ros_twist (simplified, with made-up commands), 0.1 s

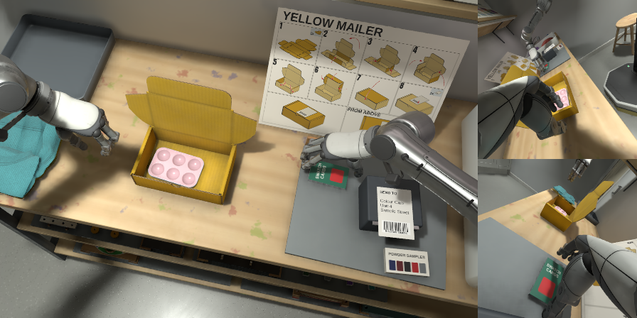R 630 -139 49, 0 0 -100, 7 100 0, 104, tips 8 -14 131, 25 113 135, 6 113 135, -11 114 131. L 510 374 168, 0 0 -100, -17 99 0, 29, tips 15 -28 134, 26 -73 136, 7 -73 135, -10 -44 71. Base. Camera 166 0 969, 43 8 -90, 22 -98 2

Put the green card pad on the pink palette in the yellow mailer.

right_twist: {linear: {x: -0.002, y: -0.004, z: -0.056}, angular: {x: 0.00, y: 0.00, z: 0.00}}
right_gripper: {position: 0.104}
right_thumb: {thumb_x: -0.001, thumb_y: -0.008, thumb_z: -0.012}
right_index: {index_x: 0.000, index_y: -0.017, index_z: -0.002}
right_middle: {middle_x: 0.000, middle_y: 0.000, middle_z: 0.000}
right_ring: {ring_x: 0.000, ring_y: 0.000, ring_z: 0.000}
left_twist: {linear: {x: 0.000, y: 0.000, z: 0.000}, angular: {x: 0.00, y: 0.00, z: 0.00}}
left_gripper: {position: 0.029}
left_thumb: {thumb_x: 0.000, thumb_y: 0.000, thumb_z: 0.000}
left_index: {index_x: 0.000, index_y: 0.000, index_z: 0.000}
left_middle: {middle_x: 0.000, middle_y: 0.000, middle_z: 0.000}
left_ring: {ring_x: 0.000, ring_y: 0.000, ring_z: 0.000}
cmd_vel: {linear: {x: 0.000, y: 0.000}, angular: {z: 0.00}}
